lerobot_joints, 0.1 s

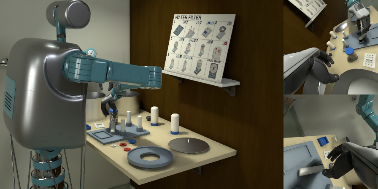R joints 90 7 -105 97 75 -33 -19, 388 140 106, 23 14 -96, -33 94 5, 38, tips 15 20 124, 24 73 126, 6 73 125. L joints 42 72 -27 95 99 -69 -40, 490 399 192, -1 0 -100, -64 77 0, 36, tips 15 -21 125, 24 -73 125, 6 -73 126. Torso joints 252. Base. Camera -384 -1378 618, 52 82 -23, 84 -54 1
{"right_j1.pos": 89.8, "right_j2.pos": 6.9, "right_j3.pos": -105.1, "right_j4.pos": 97.2, "right_j5.pos": 74.9, "right_j6.pos": -32.9, "right_j7.pos": -19.2, "right_grip.pos": 39, "right_thumb_x.pos": 14.8, "right_thumb_y.pos": 20.5, "right_thumb_z.pos": 124.4, "right_index_x.pos": 23.9, "right_index_y.pos": 73.4, "right_index_z.pos": 125.6, "right_middle_x.pos": 6.3, "right_middle_y.pos": 73.4, "right_middle_z.pos": 125.2, "left_j1.pos": 42.5, "left_j2.pos": 72.2, "left_j3.pos": -26.7, "left_j4.pos": 95.1, "left_j5.pos": 98.7, "left_j6.pos": -69.1, "left_j7.pos": -39.6, "left_grip.pos": 38, "left_thumb_x.pos": 14.9, "left_thumb_y.pos": -21.3, "left_thumb_z.pos": 124.6, "left_index_x.pos": 24.0, "left_index_y.pos": -72.5, "left_index_z.pos": 125.4, "left_middle_x.pos": 5.9, "left_middle_y.pos": -72.8, "left_middle_z.pos": 125.7, "t1.pos": 251.8, "forward.pos": 0.0, "left.pos": 0.0, "turn_left.pos": 0.0}

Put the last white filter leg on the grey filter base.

{"right_j1.pos": 90.5, "right_j2.pos": 6.9, "right_j3.pos": -106.1, "right_j4.pos": 96.1, "right_j5.pos": 83.0, "right_j6.pos": -32.6, "right_j7.pos": -35.1, "right_grip.pos": 39, "right_thumb_x.pos": 14.9, "right_thumb_y.pos": 20.8, "right_thumb_z.pos": 124.4, "right_index_x.pos": 23.7, "right_index_y.pos": 73.5, "right_index_z.pos": 125.6, "right_middle_x.pos": 6.3, "right_middle_y.pos": 73.1, "right_middle_z.pos": 125.2, "left_j1.pos": 42.5, "left_j2.pos": 72.2, "left_j3.pos": -26.7, "left_j4.pos": 95.1, "left_j5.pos": 98.7, "left_j6.pos": -69.1, "left_j7.pos": -39.6, "left_grip.pos": 38, "left_thumb_x.pos": 15.0, "left_thumb_y.pos": -21.0, "left_thumb_z.pos": 124.6, "left_index_x.pos": 24.0, "left_index_y.pos": -72.5, "left_index_z.pos": 125.4, "left_middle_x.pos": 5.9, "left_middle_y.pos": -72.9, "left_middle_z.pos": 125.6, "t1.pos": 251.9, "forward.pos": 0.0, "left.pos": 0.1, "turn_left.pos": 0.0}
